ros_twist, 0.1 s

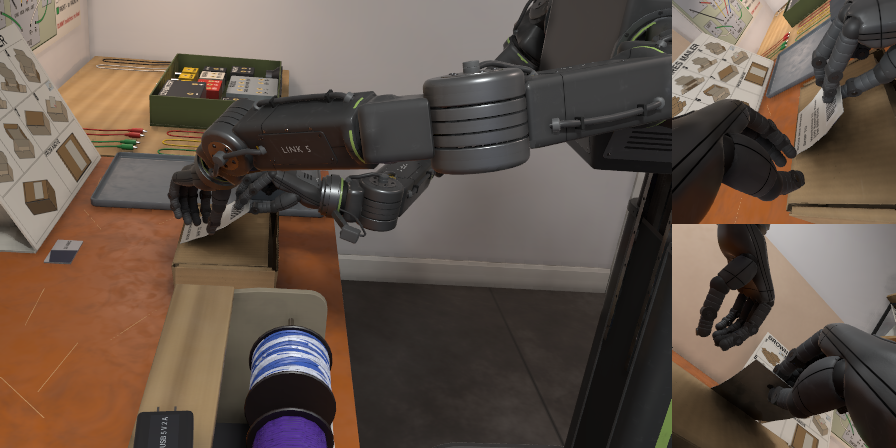R 577 4 118, 84 -4 -54, 54 -2 84, 0, tips 12 34 104, 20 43 105, 4 44 105, -9 36 47, -18 35 43. L 623 80 122, 6 -12 -99, -50 86 -13, 13, tips 13 -27 105, 18 -52 105, 3 -52 106, -10 -53 102, -23 -55 92. Base. Camera 531 1014 563, -8 -90 -42, -99 5 9

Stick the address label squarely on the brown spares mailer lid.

right_twist: {linear: {x: -0.026, y: -0.006, z: -0.054}, angular: {x: 0.01, y: 0.16, z: -0.01}}
right_gripper: {position: 0.000}
right_thumb: {thumb_x: 0.000, thumb_y: 0.000, thumb_z: 0.000}
right_index: {index_x: 0.000, index_y: 0.000, index_z: 0.000}
right_middle: {middle_x: 0.000, middle_y: 0.000, middle_z: 0.000}
right_ring: {ring_x: 0.000, ring_y: 0.000, ring_z: 0.000}
right_little: {little_x: 0.000, little_y: 0.000, little_z: 0.000}
left_twist: {linear: {x: 0.024, y: -0.147, z: -0.072}, angular: {x: 0.38, y: 0.21, z: -0.09}}
left_gripper: {position: 0.013}
left_thumb: {thumb_x: 0.000, thumb_y: 0.000, thumb_z: 0.000}
left_index: {index_x: 0.000, index_y: 0.000, index_z: 0.000}
left_middle: {middle_x: 0.000, middle_y: 0.000, middle_z: 0.000}
left_ring: {ring_x: 0.000, ring_y: 0.000, ring_z: 0.000}
left_little: {little_x: 0.000, little_y: 0.000, little_z: 0.000}
cmd_vel: {linear: {x: 0.000, y: 0.000}, angular: {z: 0.00}}
